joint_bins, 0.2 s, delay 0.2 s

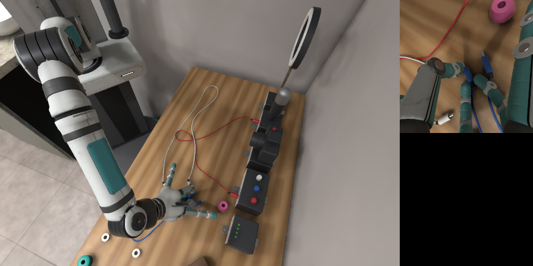R joints 4 61 71 46 68 52, 691 120 24, -10 67 -73, 11 -73 -68, 25, tips 0 -20 147, 109 -36 133, 13 15 146, -13 16 146, -110 -36 131. Torso joints 661. Camera 868 65 719, -46 27 -85, 51 86 -1

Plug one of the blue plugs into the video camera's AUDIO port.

128 128 129 128 128 128 0 128 131 127 126 129 131 127 126 127 129 127 127 131 129 131 128
